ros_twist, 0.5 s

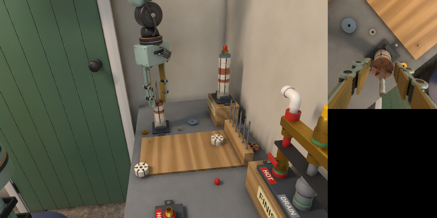R 716 255 151, 0 0 -100, -76 -65 0, 55. Base. Camera 737 -580 534, 0 89 -46, 100 -5 -9

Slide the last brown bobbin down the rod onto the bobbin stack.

twist: {linear: {x: 0.007, y: -0.009, z: 0.032}, angular: {x: 0.00, y: 0.00, z: 0.00}}
gripper: {position: 0.064}
cmd_vel: {linear: {x: 0.000, y: 0.000}, angular: {z: 0.000}}
